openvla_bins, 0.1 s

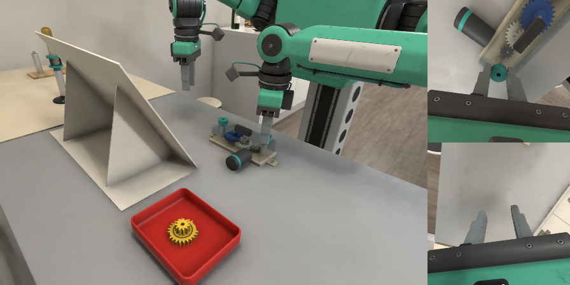R -75 -175 747, -2 86 51, -22 49 -84, 40. L 124 -17 599, -3 86 51, 29 -48 83, 25. Base. Camera 354, 3 -86 -51

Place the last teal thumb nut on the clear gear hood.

128 128 128 128 128 128 92 128 128 128 127 168 150 0 128 128 128
